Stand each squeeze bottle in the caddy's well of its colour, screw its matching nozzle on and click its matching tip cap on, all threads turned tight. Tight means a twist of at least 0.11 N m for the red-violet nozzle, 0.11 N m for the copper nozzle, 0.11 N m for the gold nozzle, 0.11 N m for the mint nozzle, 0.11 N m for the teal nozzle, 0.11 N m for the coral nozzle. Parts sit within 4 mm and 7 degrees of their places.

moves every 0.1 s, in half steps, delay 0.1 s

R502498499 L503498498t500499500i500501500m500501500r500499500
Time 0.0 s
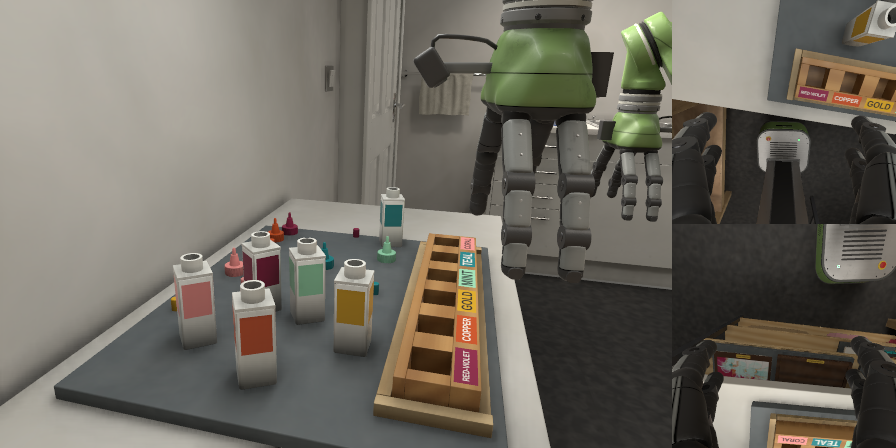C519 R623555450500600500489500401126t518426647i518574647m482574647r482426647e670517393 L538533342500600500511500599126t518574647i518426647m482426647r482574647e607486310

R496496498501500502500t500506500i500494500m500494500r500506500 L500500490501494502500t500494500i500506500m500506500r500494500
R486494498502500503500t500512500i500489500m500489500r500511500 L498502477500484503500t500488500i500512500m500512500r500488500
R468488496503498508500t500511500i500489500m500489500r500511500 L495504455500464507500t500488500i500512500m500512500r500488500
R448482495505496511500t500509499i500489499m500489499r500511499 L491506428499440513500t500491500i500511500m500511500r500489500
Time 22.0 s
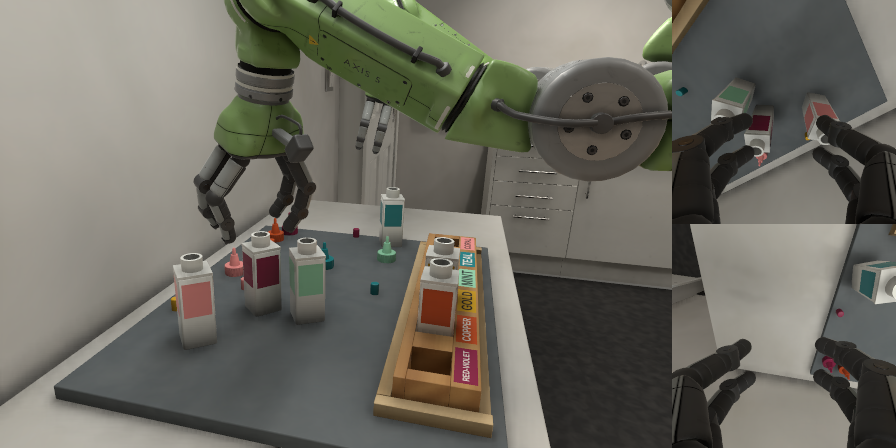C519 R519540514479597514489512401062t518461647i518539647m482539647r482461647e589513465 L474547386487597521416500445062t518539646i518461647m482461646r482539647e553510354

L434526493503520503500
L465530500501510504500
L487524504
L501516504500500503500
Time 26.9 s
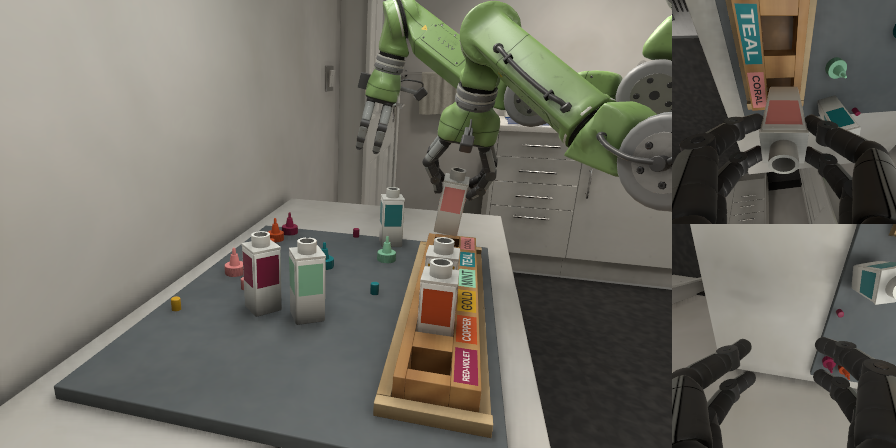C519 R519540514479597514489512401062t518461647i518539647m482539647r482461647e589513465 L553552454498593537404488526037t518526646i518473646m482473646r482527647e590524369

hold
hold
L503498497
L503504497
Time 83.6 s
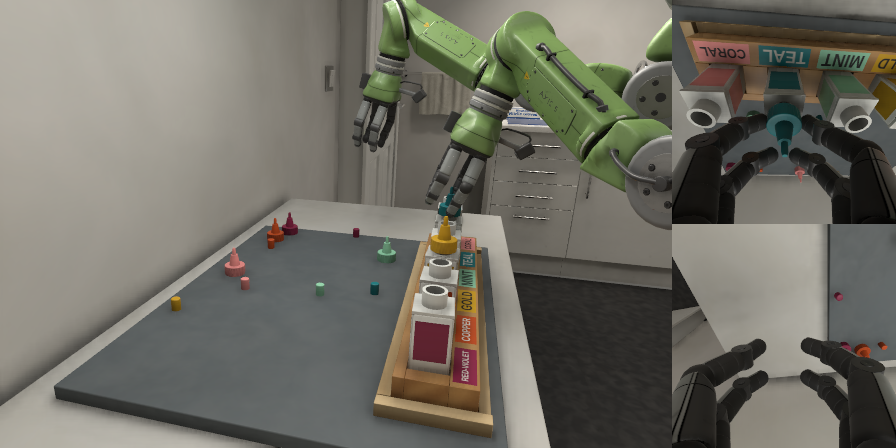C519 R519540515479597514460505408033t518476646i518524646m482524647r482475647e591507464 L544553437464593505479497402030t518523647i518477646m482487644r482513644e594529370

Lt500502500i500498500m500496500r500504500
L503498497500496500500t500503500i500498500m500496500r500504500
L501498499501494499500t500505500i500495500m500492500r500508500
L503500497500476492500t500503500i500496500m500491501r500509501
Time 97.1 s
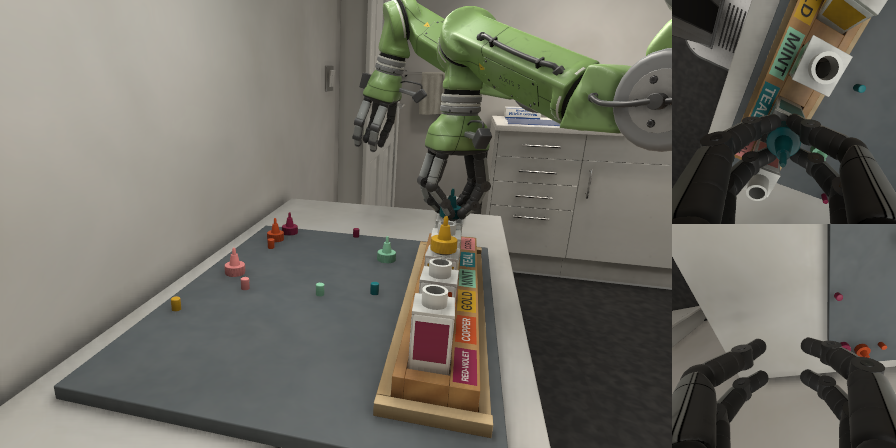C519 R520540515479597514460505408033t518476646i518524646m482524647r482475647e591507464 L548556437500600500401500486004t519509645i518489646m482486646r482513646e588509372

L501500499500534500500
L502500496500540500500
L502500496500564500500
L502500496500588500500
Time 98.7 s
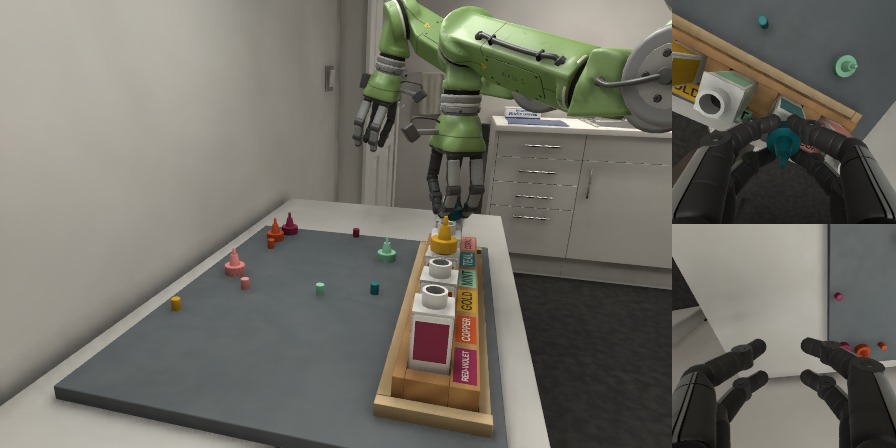C519 R520540515479597514460505408033t518476646i518524646m482524647r482475647e591507464 L548556437500600500484500599004t519509645i518489645m482486646r482514646e588503371

L503500497500530500500t499497499i500507498m500507498r500490497
L503500497500520500500t499496499i500509497m500509497r500489496
L503500497500514500500t499495498i500510496m500510496r500487495
L503500497500514500500t499494497i500511495m500511495r500486494
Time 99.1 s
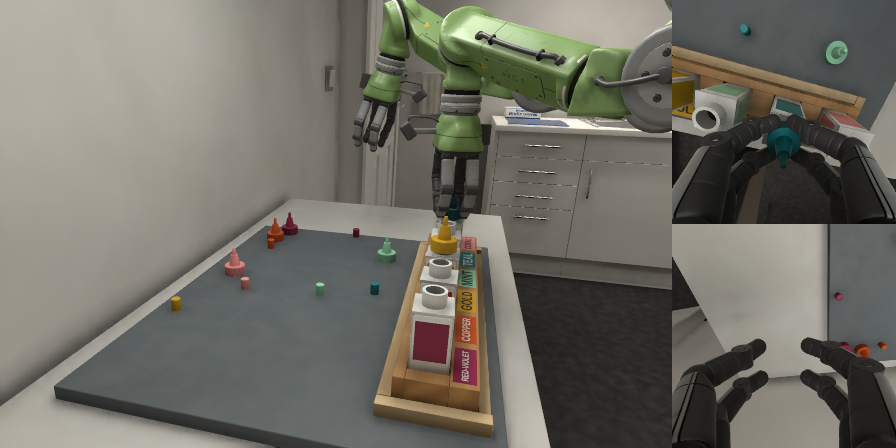C519 R520540515479597514460505408033t518476646i518524646m482524647r482475647e591507464 L548556437500600500503500600005t519509645i518489646m482486646r482514647e588503371

L502500496500514500500
L502498496500514500500
L503498497500500500500
hold
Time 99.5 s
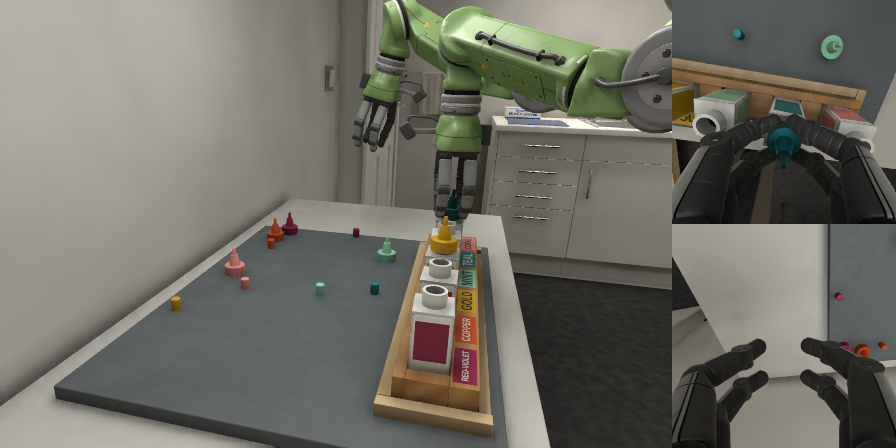C519 R520540515479597514460505408033t518476646i518524646m482524647r482475647e591507464 L548556436500600500512500599004t519509645i518489645m482487646r482514646e588503371

hold
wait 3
L500498497500502500500
L500498497500516500500
Re499498501 L503498497500530500500e497508503
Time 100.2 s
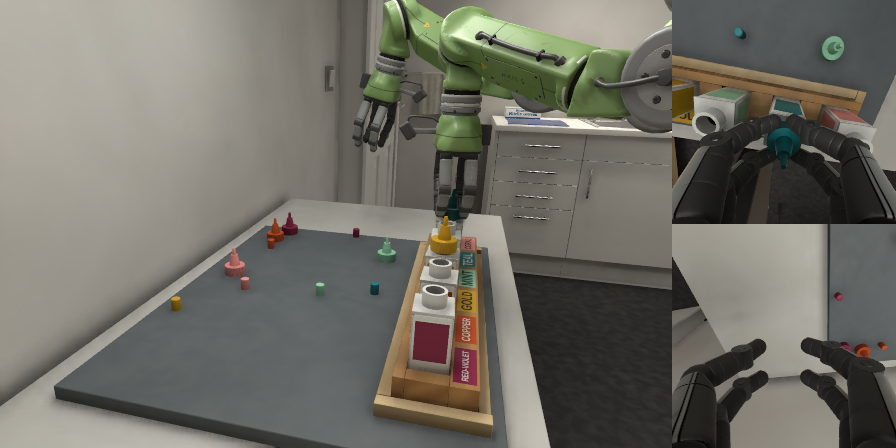C519 R520540515479597514460505408033t518476646i518524646m482524647r482475647e591507464 L548556437500600500510500599004t519509645i518489645m482486646r482514646e588504371

L503500497500538500500
L503500497500540500500
L503498497500540500500
L503498497500538500500
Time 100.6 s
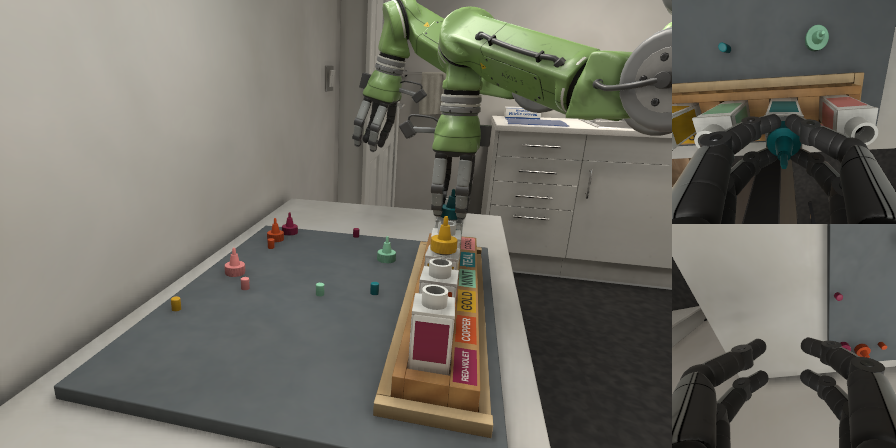C519 R519540515479597514460505408033t518476646i518524646m482524647r482475647e591507464 L548556437500600500536500593004t519509645i518489645m482487645r482514646e588504371

L503498497500538500500
L503498497500540500500
L503498497500540500500
L502498496500538500500
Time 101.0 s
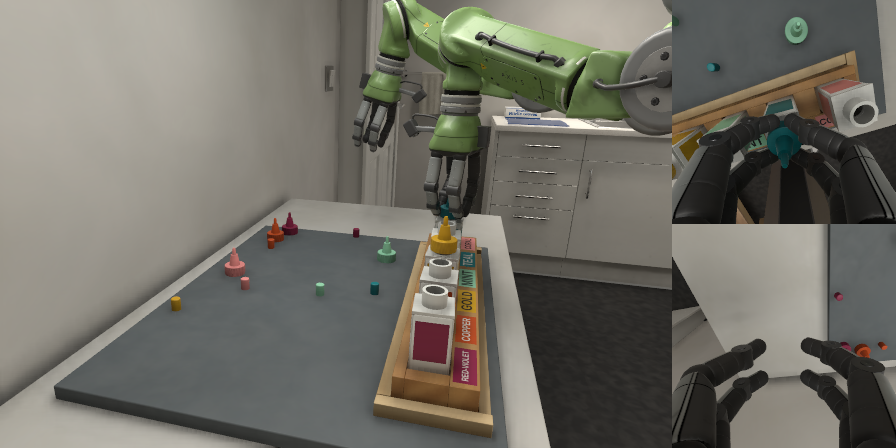C519 R519540515479597514460505408033t518476646i518524646m482524647r482475647e591507464 L548556437500600500560500580003t521507644i518488646m482489645r482513646e588504371

L503498497500526500500
hold
hold
L503498497500500500500
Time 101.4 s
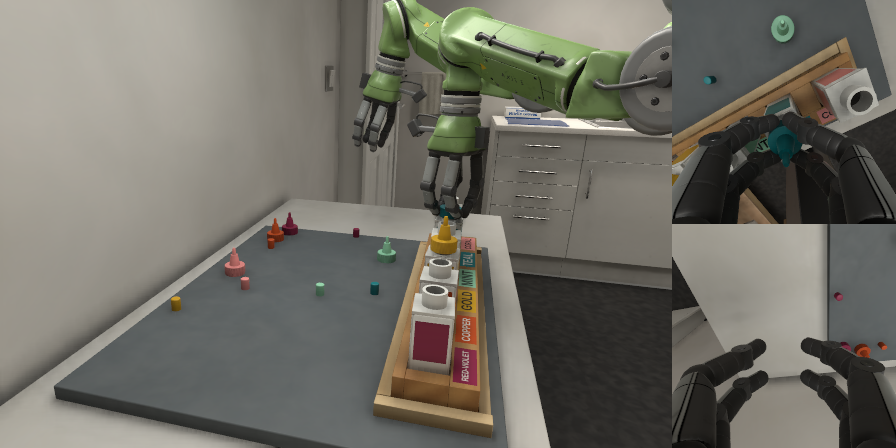C519 R519540515479597514460505408033t518476646i518524646m482524647r482475647e591507464 L548556437500600499570501571002t522505644i518488646m482492644r482512646e588504371

hold
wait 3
Lt498498499i500513495
L503498497500500500500t498502500i500507497m500501499r500493497
Re499498501 L503498497500498500500t497511502i500496500m500491501r500504500e497512503
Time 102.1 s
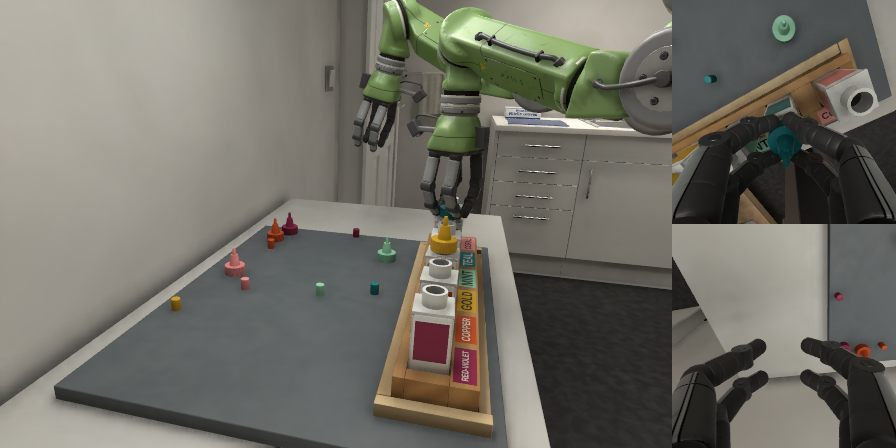C519 R519540515479597514460505408033t518476646i518524646m482524647r482475647e591507464 L548556437500600499569501572002t522506644i518487646m482492644r482512646e588504372

Lt497517503i500489501m500485502r500511501
Lt497519503i500488501m500483503r500512501
L502498496500500500500t497515502m500486502r500512501
L500500497t499506501i500496500m500495501r500506500
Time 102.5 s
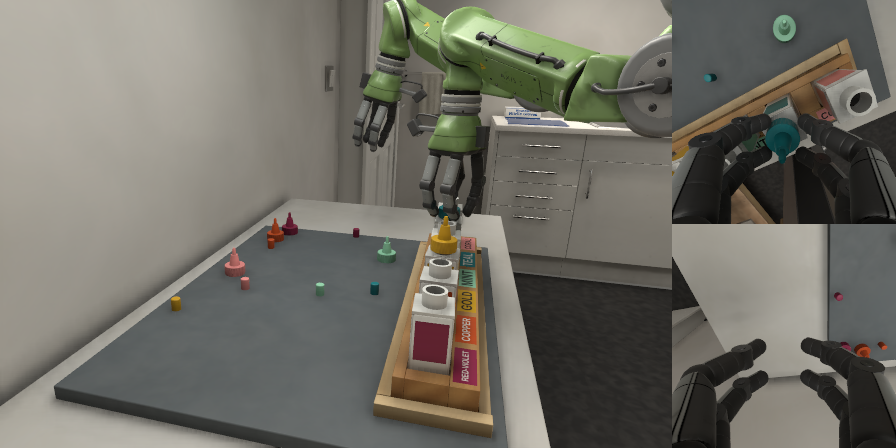C519 R520540515479597514460505408033t518476646i518524646m482524647r482475647e592507464 L548556437500600499569501573029t519523646i518478646m482478646r482522647e588506372

Lt499500500r500501500
L501498499t500502500i500496500m500497500r500503500
L503484497t500508500i500491500m500491500r500508500
L502466496t500511500i500488500m500488500r500511500
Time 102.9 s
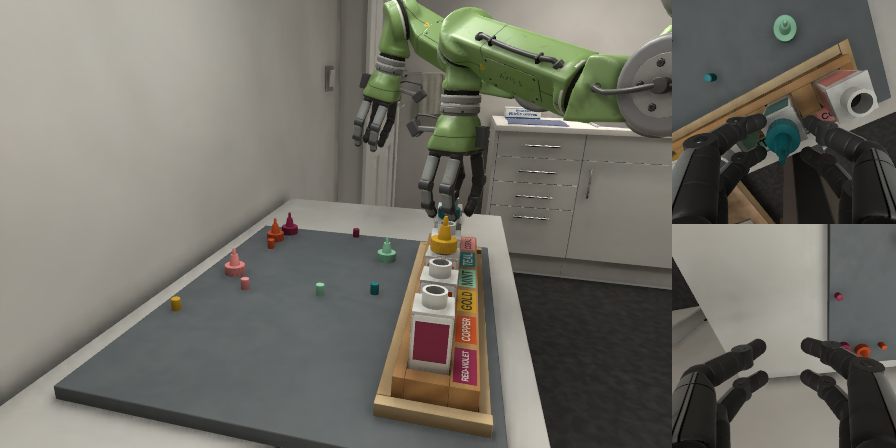C519 R519540515479597514460505408033t518476646i518524646m482524647r482475647e591507464 L548555437500600499568501573040t518529647i518472647m482472647r482528647e588505372

L500442497501496501500m500491500
L497424500503488500500
L493430504506468500500
L487448509508446500500
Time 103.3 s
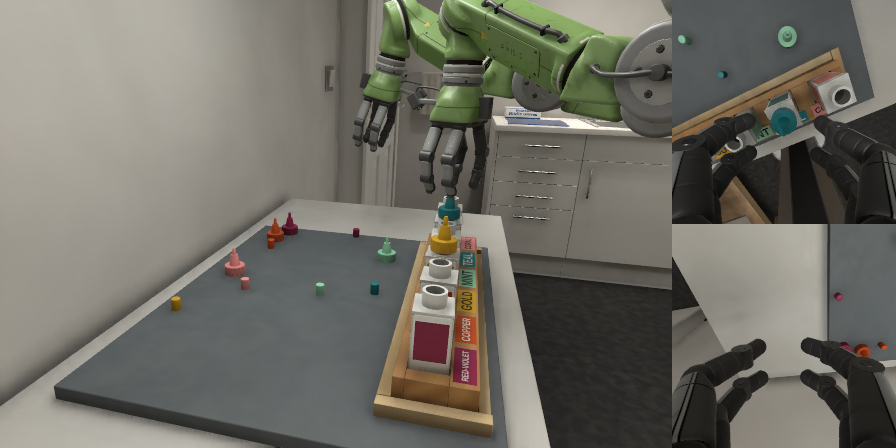C519 R520540515479597514460505408033t518476646i518524646m482524647r482475647e591507464 L547543437500600501564500577057t518537647i518464646m482464647r482536647e587503373

L481470512510422499500
L475484515514406498500
L470498517517398495500
L467508523517396492500
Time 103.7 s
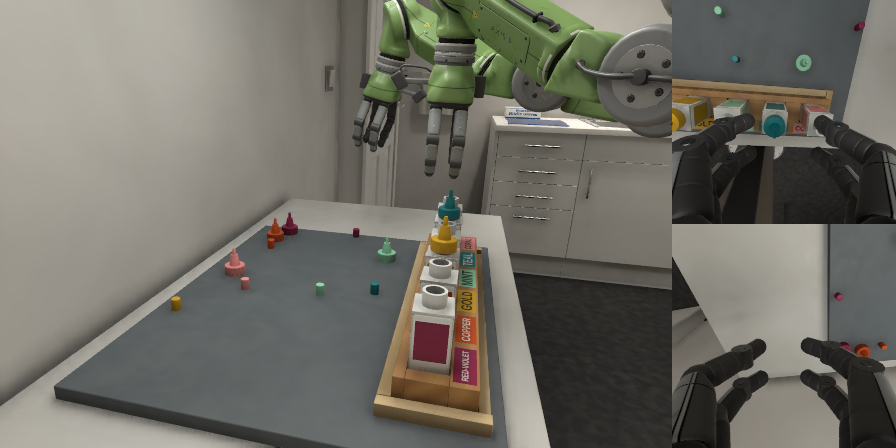C519 R520540515479597514460505408033t518476646i518524646m482524647r482475647e591507464 L543538440498600509510492599057t518537647i518463646m482463647r482536647e584504375

L462520527519396488500
L461532528520398487500
L464542528520398484500
L467548526520396481500e486542502
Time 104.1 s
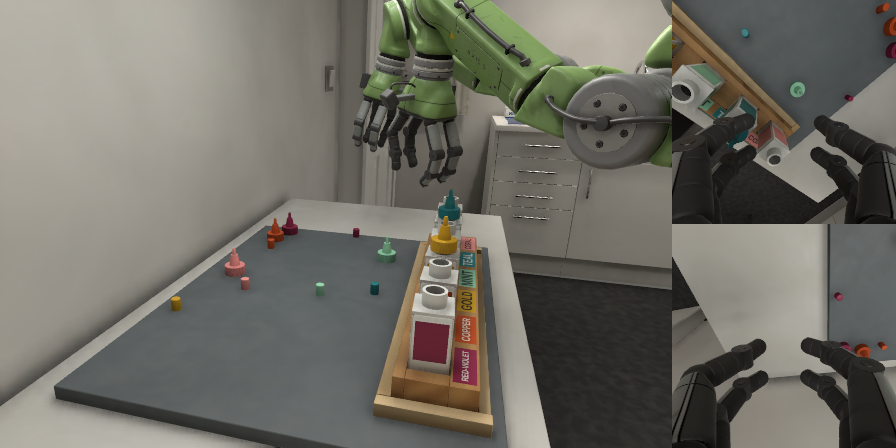C519 R520540515479597514460505408033t518476646i518524646m482524647r482475647e591507464 L534543447496598520440482578057t518537647i518463646m482463647r482536647e579515379

L472552526521398478500
L476554525521400475500
L478558523519410477500
L481562523518424478500
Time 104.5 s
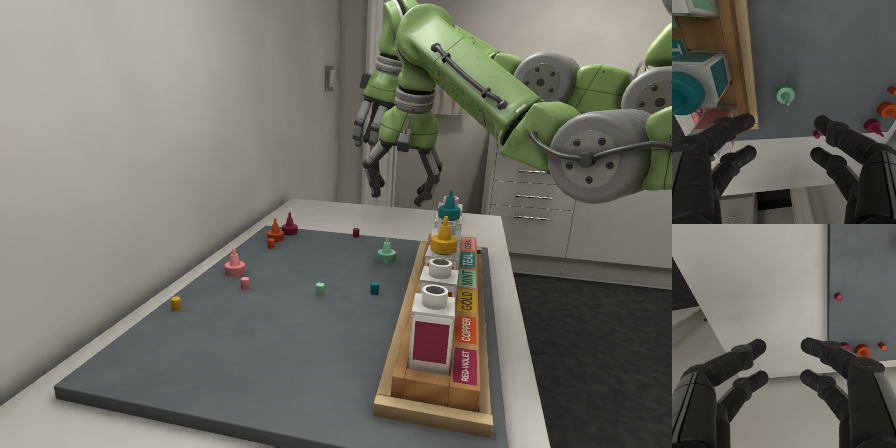C519 R520540515479597514460505408033t518476646i518524646m482524647r482475647e592507464 L528554453494595530402490515057t518537647i518463646m482463647r482536647e576524379

L488566525513446485500
L494564522507468490500
L497550517504486496500
L501536510
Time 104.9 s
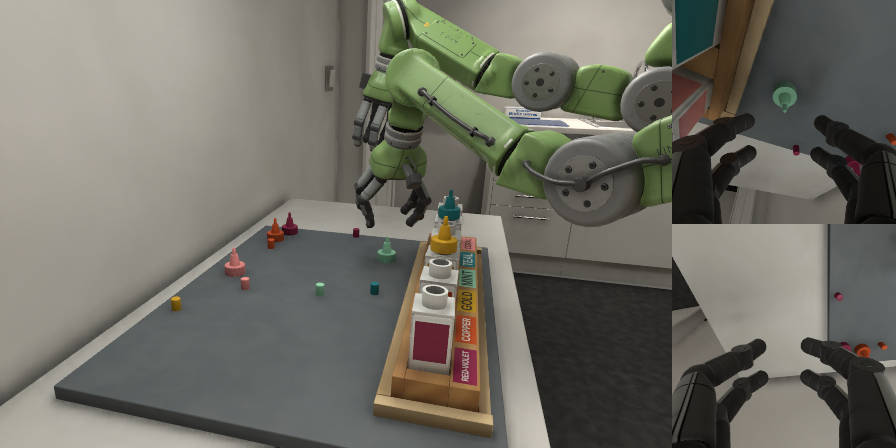C519 R519540515479597514460505408033t518476646i518524646m482524647r482475647e592507464 L525568459493594534402500480057t518537647i518463646m482463647r482536647e576531380

L503518503
hold
hold
hold
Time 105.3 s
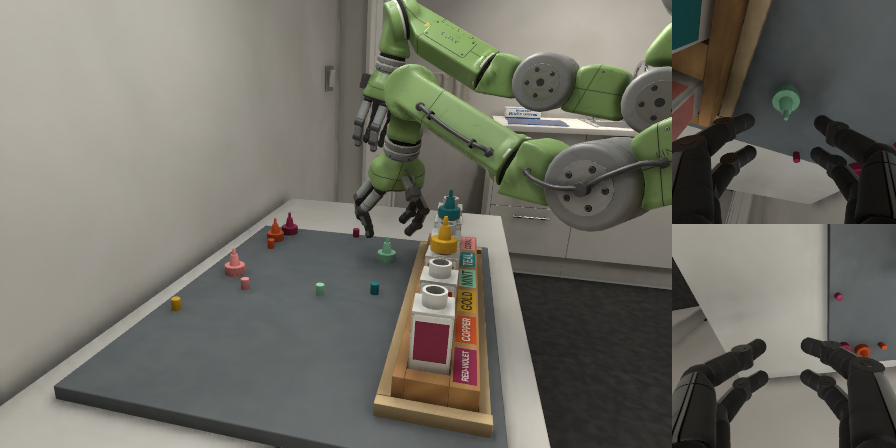C519 R520540515479597514460505408033t518476646i518524646m482524647r482475647e592507464 L525571460493593535402500480057t518537647i518463646m482463647r482536647e576532379

L500518500t500497500i500503500m500503500r500497500
L499538501t500491500i500508500m500508500r500492500
L499548501t500488500i500512500m500512500r500488500
L500544503500498500500t500488500i500512500m500512500r500488500
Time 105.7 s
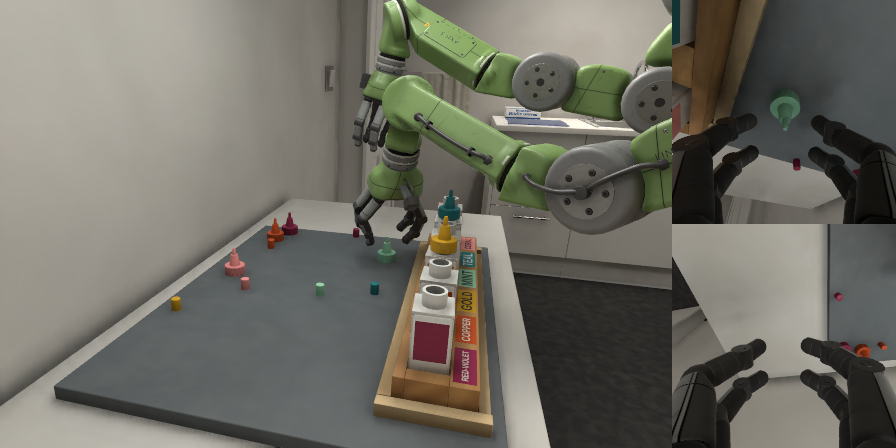C519 R520540515479597514460505408033t518476646i518524646m482524647r482475647e592507464 L524577461493594535402500480044t518529647i518469647m482470647r482530647e576533379

L501532501t500498500i500502500m500503500r500498500
L501514499t500495498i500507498m500508498r500492498
L500502497t500496500i500504500m500504500r500496500
Lt500496499i500504499m500504499r500496499
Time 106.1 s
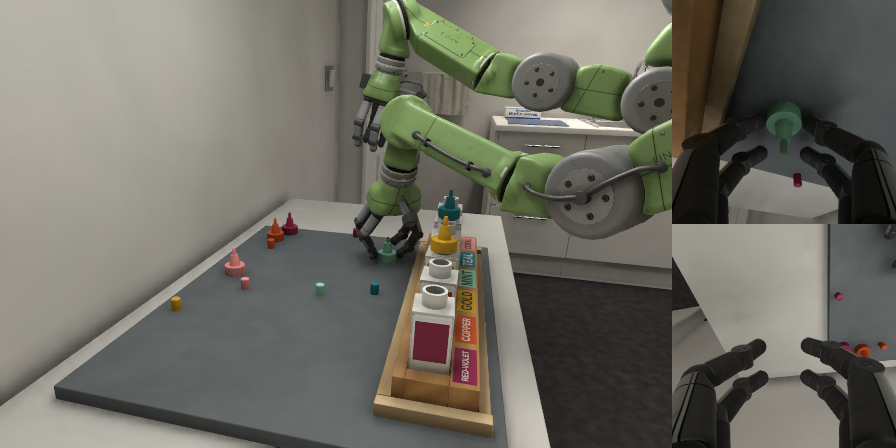C519 R520540515479597514460505408033t518476646i518524646m482524647r482475647e592507464 L524582461493594534402500479032t518524646i518476646m482477646r482523646e577534379

Lt500494498i500508498m500507498r500494498
Lt500491497i500513496m500511496r500489496
hold
Lt500491498i500514496m500507498
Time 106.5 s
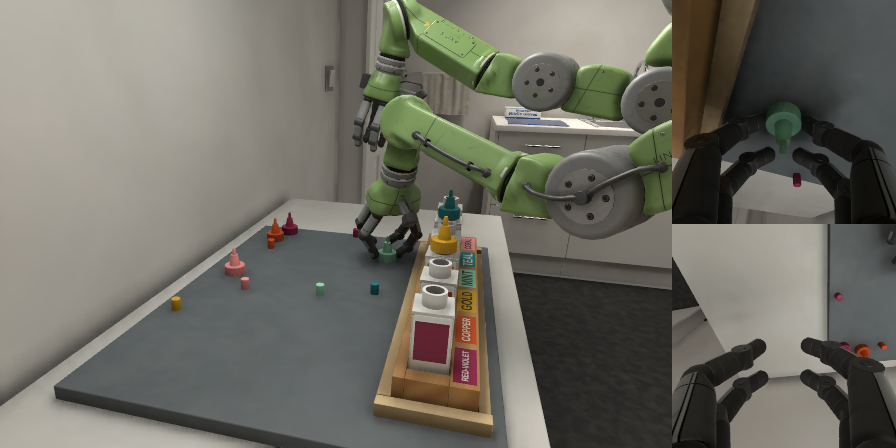C519 R520540515479597514460505408033t518476646i518524646m482524647r482475647e592507464 L524582461493594535402500479029t518522646i518477646m482486644r482515643e576534379

hold
L503486497
L502468496r500499500
L503442489499494499500
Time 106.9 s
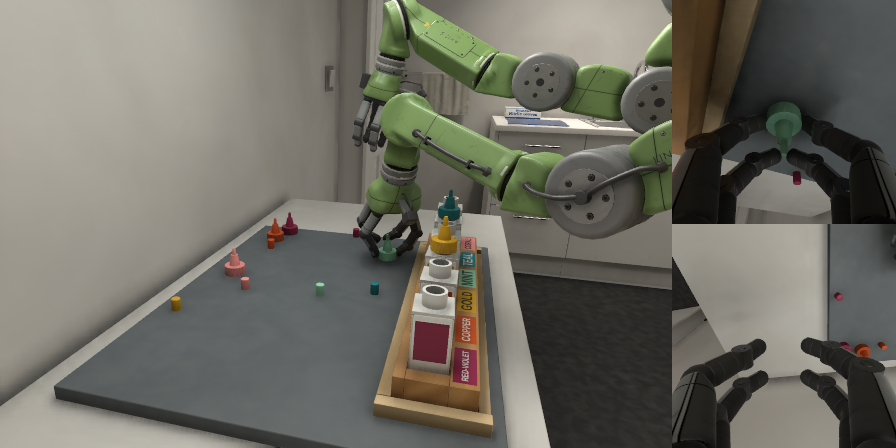C519 R520540515479597514460505408033t518476646i518524646m482524647r482475647e592507464 L524579461493593535402500479028t518522646i518477646m482491642r482510642e576534379

L509420478496486496500t500492497i500512497m500499501r500501501
L516404458493472493500i500511497m500498501r500502501
L522400439488458490500i500510497m500497501
L527404423486452488500t500493498r500502501
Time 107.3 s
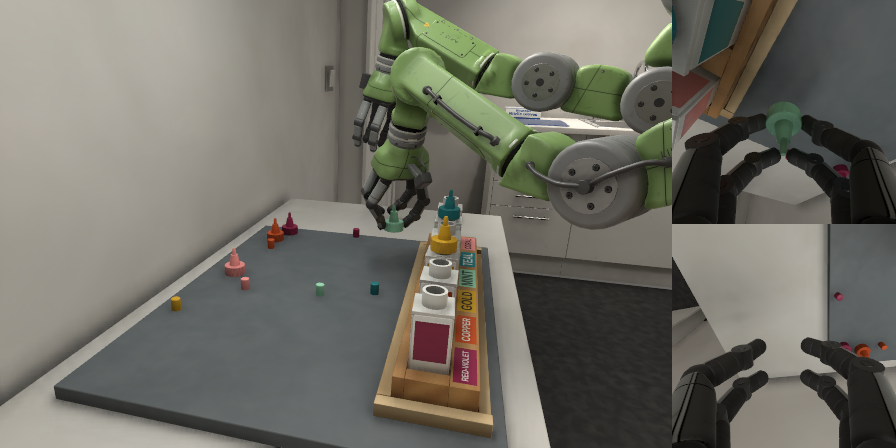C519 R519540515479597514460504408033t518476646i518524646m482524647r482475647e592507464 L526563455491595531406502465028t518521646i518477646m482490643r482511643e577531379

L530410415486448488500i500511497m500499500
L533422406488448490500t500492498i500512497m500501500r500499500
L535434402486448491500i500513496
L533456406488448492500
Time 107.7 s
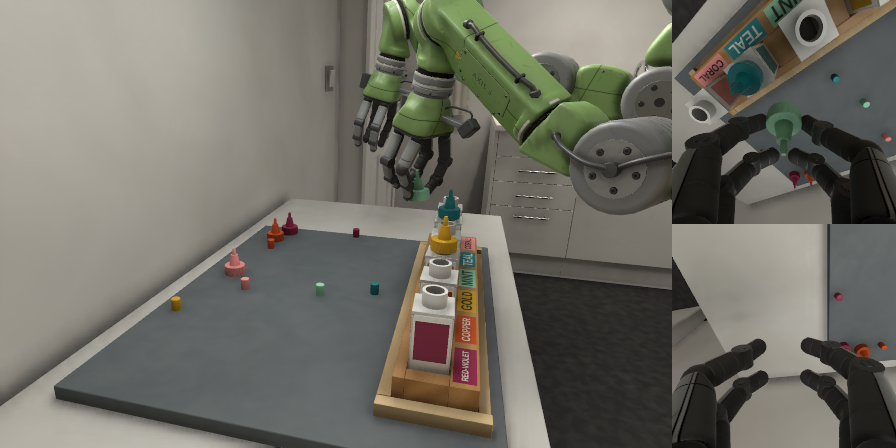C519 R520540515479597514460504408033t518476646i518524646m482524647r482475647e592507464 L533544434489598518428504430028t518522646i518477646m482489643r482512643e582523372

L528482416487450495500i500511497
L521514440489460497500t500493498i500510498m500498501r500502501
Re499502501 L513538464492472497500t500494498i500508498m500497501r500503501e524492473
L506542483494484497500t500495498i500508498m500496501r500504501e512502483
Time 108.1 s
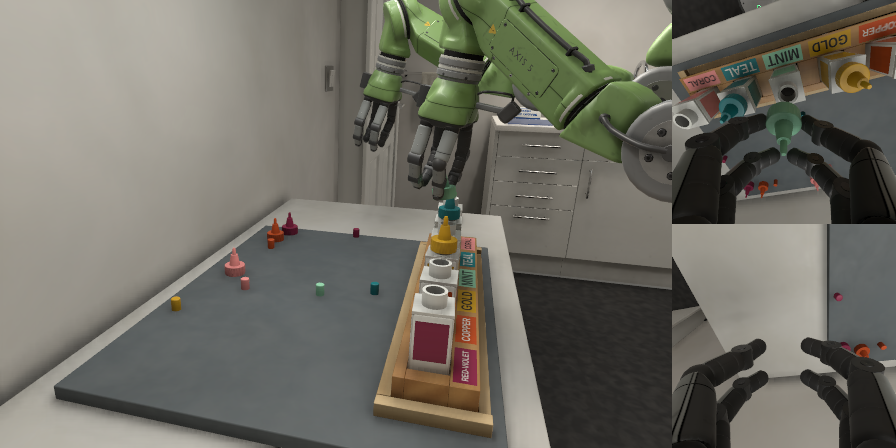C519 R520540515479597514460505408033t518476646i518524646m482524647r482475647e591507464 L537545421487599508451501413029t518522646i518477646m482488644r482512644e588520364

L502532493i500507498e506508492
L502518496t500495499e501510499
Lt500493498i500511497m500502499r500498499e500502500
Lt500491497i500513496m500505498r500495498
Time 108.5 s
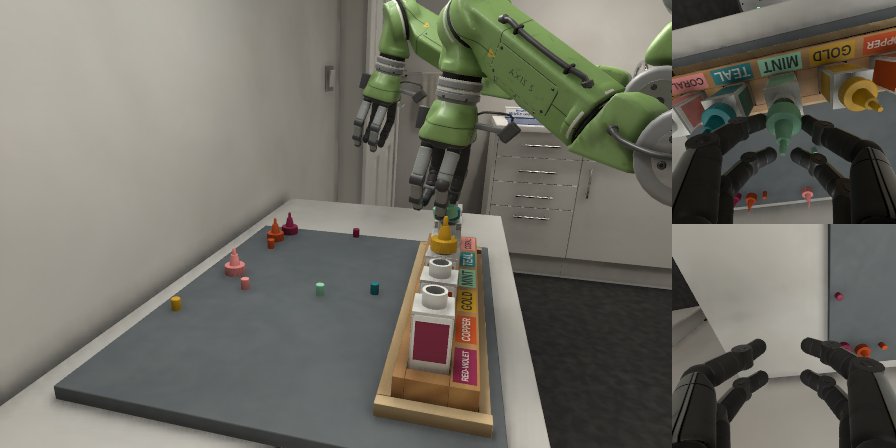C519 R519540515479597514460505408033t518476646i518524646m482524647r482475647e591507464 L537550421488599506454500411029t518522646i518477646m482485644r482515644e589521363

Li500514496
Lt500490497i500515496m500505499r500495499
Li500514496r500498500
L501502499501500501500i500513496m500500501
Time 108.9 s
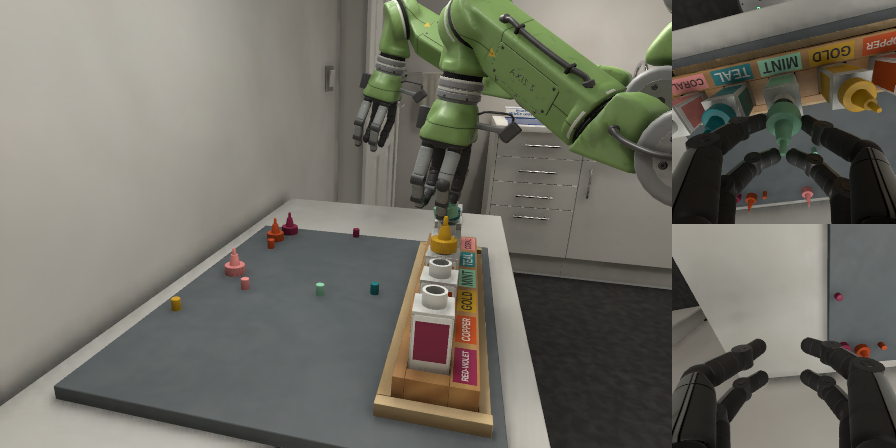C519 R520540515479597514460505408033t518476646i518524646m482524647r482475647e591507464 L537550421488599506454500411028t518521646i518477646m482491643r482510643e589521362

L501504499t500492498i500511497m500497501r500503501
L503506497t500494499i500509498m500495502r500505502e503502497
L503508497t500495499i500507498m500494502r500506502e502498496
L504506496t500496499i500505499m500494502r500506502e504500496
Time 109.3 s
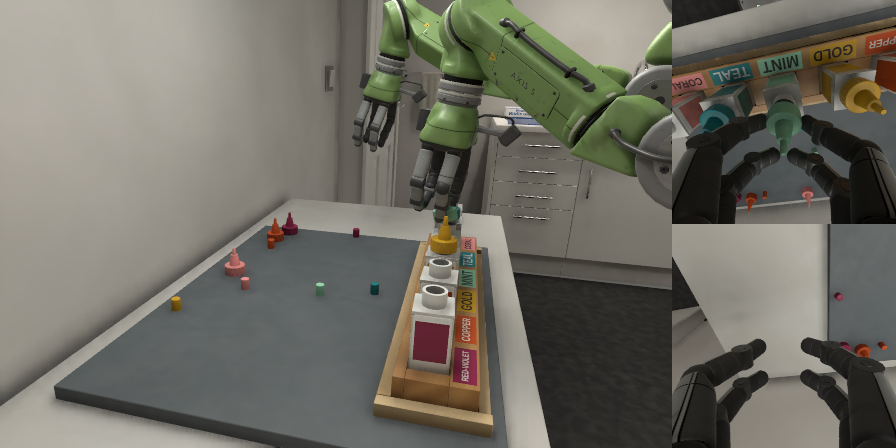C519 R520540515479597514460505408033t518476646i518524646m482524647r482475647e591507464 L537551421487599507454500411029t518522647i518477647m482488644r482512644e590522362

L506504495i500504499m500495501r500505501e504500496
L506502495504500507500t500497499m500496501r500504501
L506500495508500517500
L509504495512500524500t500495499i500508498m500502500r500498500
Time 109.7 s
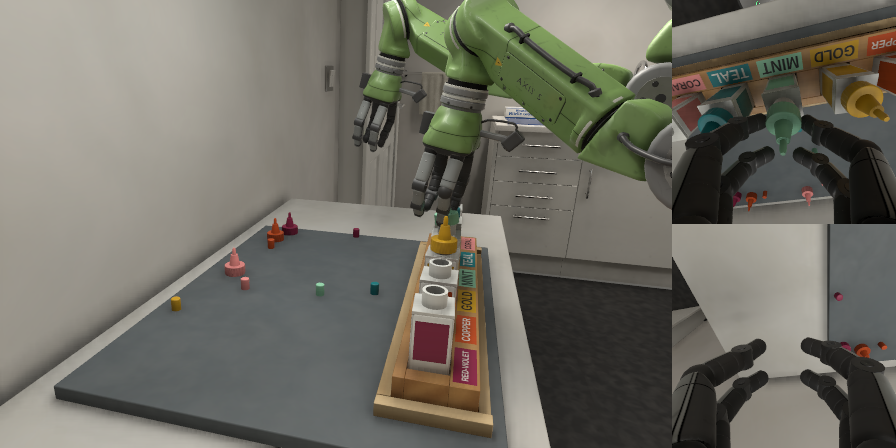C519 R519540515479597514460504408033t518476646i518524646m482524647r482475647e591507464 L538552420482598509454500411030t518522647i518476647m482482646r482518646e592524359

L510508493515500527500t500492498i500511497m500505498r500495498
L509508495512500522500i500512497m500507498r500494498
L504504496507500510500t500493498i500510497m500504499r500497499
Lt500495499i500508498m500499501r500501501
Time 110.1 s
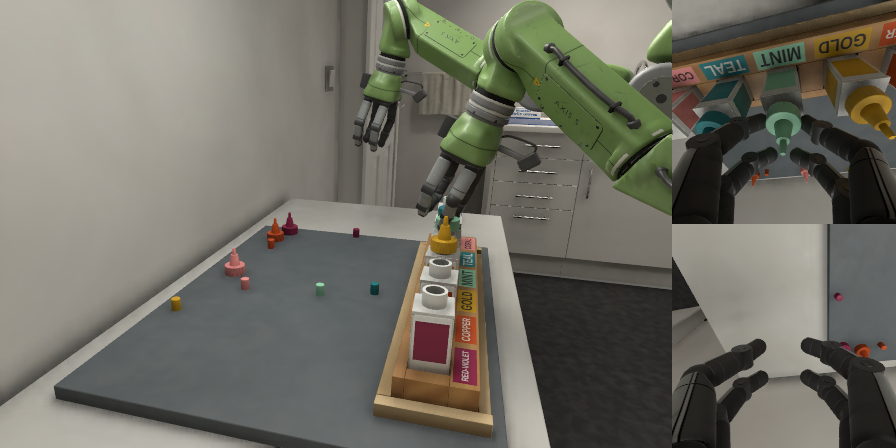C519 R520540515479597514460505408033t518476646i518524646m482524647r482475647e591507464 L539553420468593517454500411029t518521647i518477647m482487644r482514644e598531354

Lt500496498i500506498m500496501r500504501
Lt500497499i500505499m500495501r500504501
Lt500498499i500503499m500499500r500501500
L502500496500498500500t500499500i500500501m500503499r500497499
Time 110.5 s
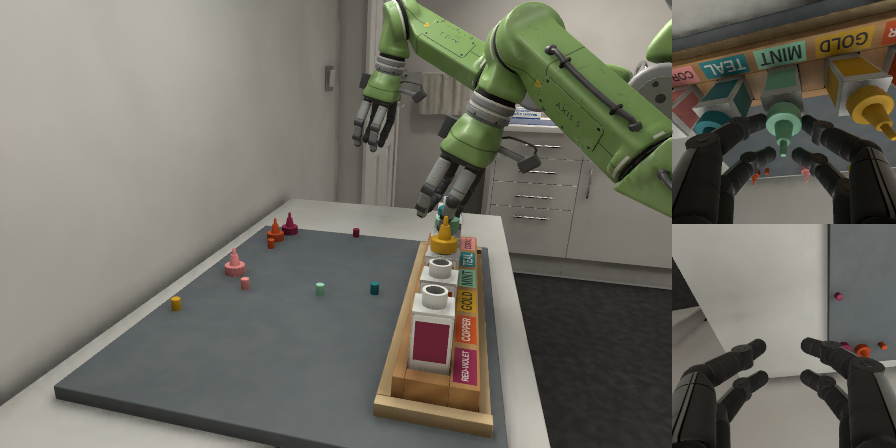C519 R519540515479597514460505408033t518476646i518524646m482524647r482475647e591507464 L539553420468593517454500411029t518522647i518477647m482484645r482517645e598531354

Lt500501500i500499500m500503499r500498499
L500500497500496500500i500499500m500501499r500500499
Lt500502500i500498499m500498500r500502500
L501498499500496500500t500503500i500497500m500497500r500503500
